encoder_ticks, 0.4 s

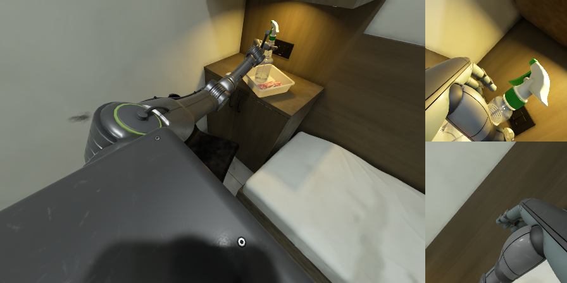R joints 2 52 93 146 -10 -10, 670 -518 921, 65 76 -1, 75 -65 13, 114, tips 18 -13 147, 25 124 148, 5 125 149, -15 125 145, -33 123 122. L joints 55 34 47 -16 -32 125, 997 570 1038, 97 -16 -18, -16 -99 0, 52, tips 18 -7 148, 18 -103 149, 7 -51 88, -12 -48 79, -25 -47 71. Torso joints 639. Camera 105 56 1361, 40 46 -79, 76 -66 0
2066,2636,3107,3710,1938,1934,114,18,-13,147,25,124,148,5,125,149,-15,125,145,-33,123,122,2674,2429,2583,1870,1686,3473,52,18,-7,148,18,-103,149,7,-51,88,-12,-48,79,-25,-47,71,639

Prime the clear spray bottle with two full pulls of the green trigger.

2067,2636,3107,3708,1938,1936,114,18,-13,147,25,124,148,5,125,149,-15,125,145,-33,123,122,2678,2478,2522,2273,1813,3101,52,18,-7,148,18,-104,149,7,-52,88,-12,-48,78,-25,-47,71,639
